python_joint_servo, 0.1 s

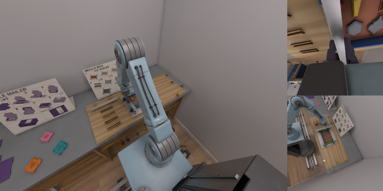R joints 2 37 0 118 -7 29 -9, 506 -16 107, 0 0 -100, 0 -100 0, 21. Torso joints 523. Base. Head -33 49. Camera 5 142 747, 55 -36 -76, -55 -84 0
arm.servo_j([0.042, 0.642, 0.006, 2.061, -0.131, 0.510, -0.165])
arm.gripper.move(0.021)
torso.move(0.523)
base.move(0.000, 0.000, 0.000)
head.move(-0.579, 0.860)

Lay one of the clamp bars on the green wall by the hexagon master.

arm.servo_j([0.041, 0.648, 0.006, 2.060, -0.131, 0.504, -0.164])
arm.gripper.move(0.012)
